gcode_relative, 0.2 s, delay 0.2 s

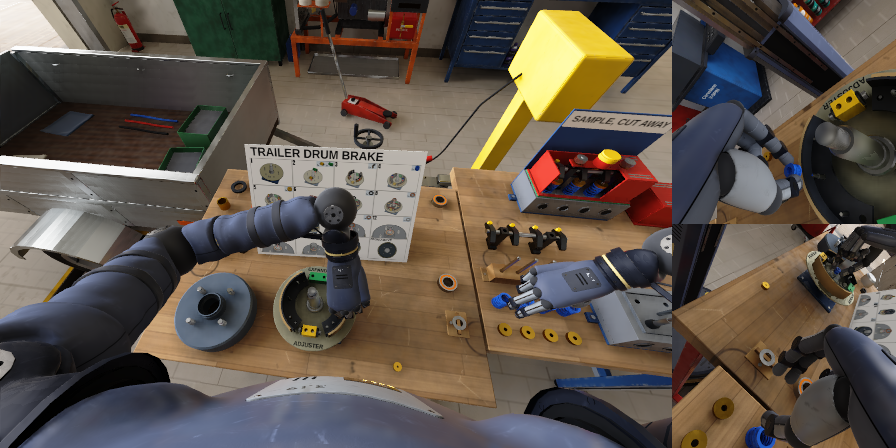R 290 -379 986, 0 0 -100, -18 98 1, 36, tips 15 21 124, 24 72 126, 6 72 125, -10 40 66, -21 39 59. L 274 -4 971, 1 -18 -98, 100 7 0, 3, tips 16 -33 124, 16 -59 126, 6 -44 67, -10 -41 60, -21 -40 54. Base. Head 4 56. Camera 121 5 1501, 56 4 -83, 7 -100 0

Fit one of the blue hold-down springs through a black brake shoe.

T1 G91 G1 X0.0 Y0.0 Z0.0 A0.0 B0.0 C0.0 S36.2
T2 G91 G1 X0.5 Y0.0 Z-0.7 A-0.3 B0.0 C-0.6 S0.0
T2 M100 (thumb) -0.7 2.5 0.9
T2 M100 (index) -0.4 -1.7 0.1
T2 M100 (middle) 0.0 1.0 1.1
